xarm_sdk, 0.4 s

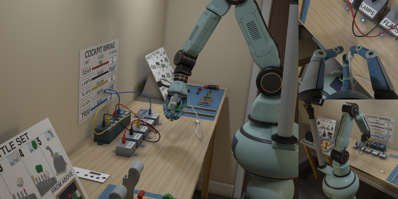R 364 99 130, 3 49 -87, 9 -87 -49, 18, tips 0 -23 147, 15 5 146, -13 -1 144. Base. Camera 95 1558 636, 24 -93 -29, -96 -27 7
arm.set_servo_cartesian([364.1, 99.2, 129.8, -150.8, -4.1, 3.8])
arm.set_gripper_position(109)
arm.move_thumb(0.0, -22.6, 146.6)
arm.move_index(15.2, 5.0, 146.3)
arm.move_middle(-12.8, -0.6, 144.5)
base.move(0.0, 0.0, 0.0)

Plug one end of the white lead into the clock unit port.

arm.set_servo_cartesian([339.9, 192.8, 110.6, -141.4, -1.9, 1.4])
arm.set_gripper_position(21)
arm.move_index(-0.8, 0.9, 138.2)
arm.move_middle(1.1, 0.4, 138.5)
base.move(-0.1, 0.0, 0.0)
